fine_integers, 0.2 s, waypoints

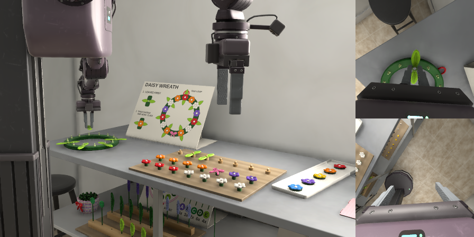R 393 -327 331, 0 0 -100, 0 -100 0, 110. L -47 758 64, 0 0 -100, 97 25 0, 15. Base. Camera 236 -1038 434, 8 98 -18, 100 -8 1
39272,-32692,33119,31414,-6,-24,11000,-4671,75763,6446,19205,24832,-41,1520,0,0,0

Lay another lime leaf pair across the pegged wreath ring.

39246,-32676,33129,31424,-6,-8,11000,-4722,75702,3888,19276,24810,-96,840,68,-72,-4
